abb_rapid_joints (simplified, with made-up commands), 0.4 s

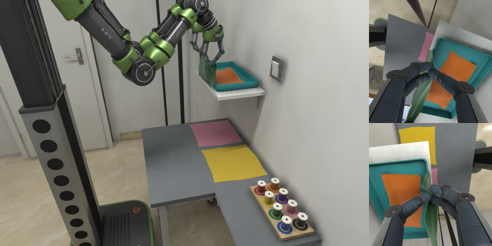R joints -25 28 103 -16 -94 -161, 601 -10 468, 0 -1 -100, -100 1 0, 0, tips 0 -7 142, 12 8 145, -12 8 145. L joints -6 23 112 -12 -96 -167, 602 194 474, 0 0 -100, 97 23 0, 0, tips 0 5 143, 12 -7 145, -12 -8 145. Torso joints 845. Base. Camera 263 -1042 777, 17 85 -50, 98 -21 -3
T_ROB_R: MoveAbsJ [-25.3,28.2,102.6,-16.5,-93.8,-161.0], v10, fine, tool0;
T_ROB_R: g_MoveTo 0.0;
T_ROB_R: Set_thumb [0.0,-7.0,142.5];
T_ROB_R: Set_index [11.5,7.8,145.3];
T_ROB_R: Set_middle [-11.5,7.8,144.8];
T_ROB_L: MoveAbsJ [-5.6,23.4,112.0,-12.3,-96.5,-166.6], v10, fine, tool0;
T_ROB_L: g_MoveTo 0.0;
T_ROB_L: Set_thumb [0.0,4.8,142.8];
T_ROB_L: Set_index [11.5,-6.9,144.7];
T_ROB_L: Set_middle [-11.5,-7.6,144.9];
Set_torso [844.7];
Set_base [0.0,0.0,0.0];

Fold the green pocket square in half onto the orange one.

T_ROB_R: MoveAbsJ [-23.8,30.9,95.4,-15.5,-88.9,-160.9], v80, fine, tool0;
T_ROB_R: Set_thumb [0.0,-3.3,140.8];
T_ROB_R: Set_index [11.5,2.8,143.3];
T_ROB_R: Set_middle [-11.5,4.3,143.6];
T_ROB_L: MoveAbsJ [-5.2,26.6,103.9,-11.5,-91.5,-166.4], v100, fine, tool0;
T_ROB_L: Set_thumb [0.0,0.6,140.5];
T_ROB_L: Set_index [11.5,-2.3,142.8];
T_ROB_L: Set_middle [-11.5,-2.7,143.0];
Set_base [0.0,-0.1,0.0];
